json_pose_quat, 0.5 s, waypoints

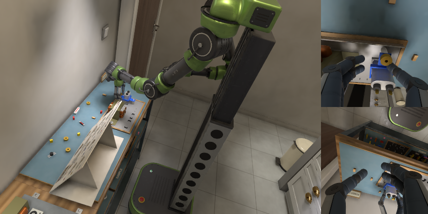R 289 -263 142, 34 0 -94, -38 92 -14, 29, tips 0 -24 145, 12 22 146, -12 22 147. L 488 -115 83, -20 0 -98, 0 -100 0, 46, tips 0 35 146, 12 -29 146, -12 -28 147. Base. Camera 134 1051 1021, 6 -78 -62, -95 -24 21
{"right": {"position": [0.289, -0.263, 0.142], "rotation": [0.169, -0.203, 0.964, -0.037], "gripper": 0.029, "thumb": [0.000, -0.024, 0.145], "index": [0.012, 0.022, 0.146], "middle": [-0.012, 0.022, 0.147]}, "left": {"position": [0.488, -0.115, 0.083], "rotation": [0.000, -0.995, -0.001, 0.103], "gripper": 0.046, "thumb": [0.000, 0.035, 0.146], "index": [0.012, -0.029, 0.146], "middle": [-0.012, -0.028, 0.147]}, "base": [0.000, 0.000, 0.000]}

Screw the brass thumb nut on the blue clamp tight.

{"right": {"position": [0.289, -0.262, 0.143], "rotation": [0.169, -0.203, 0.964, -0.038], "index": [0.012, 0.023, 0.147], "middle": [-0.012, 0.023, 0.147]}, "left": {"position": [0.504, -0.099, 0.083], "rotation": [0.002, -0.999, 0.001, 0.043], "gripper": 0.037, "thumb": [0.000, 0.026, 0.144], "middle": [-0.012, -0.028, 0.146]}}
